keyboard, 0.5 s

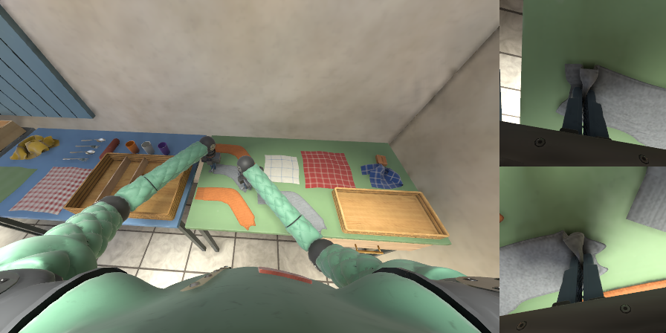R -19 853 510, 0 100 0, 52 0 -86, 4. L -231 853 652, 0 100 0, 100 0 -6, 4. Base. Head 0 52. Camera 1668, 0 79 61, 100 0 0

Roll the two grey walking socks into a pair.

R> d1 r13 w5 x2 L> r13 w5 x2
